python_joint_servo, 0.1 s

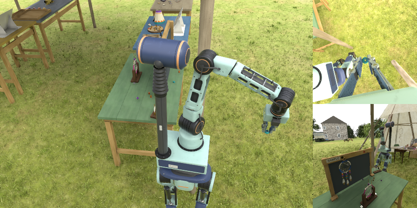R joints 31 4 -73 110 24 74 71, 48 -380 477, 33 -2 -94, -4 -100 1, 21. Torso joints 419. Base. Camera -930 -79 1360, 76 21 -62, 23 -97 -5
arm.servo_j([0.538, 0.065, -1.276, 1.911, 0.413, 1.299, 1.231])
arm.gripper.move(0.021)
torso.move(0.419)
base.move(0.000, 0.000, 0.000)

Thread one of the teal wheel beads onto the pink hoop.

arm.servo_j([0.539, 0.067, -1.276, 1.911, 0.416, 1.300, 1.230])
arm.gripper.move(0.015)
base.move(0.000, -0.029, 0.075)
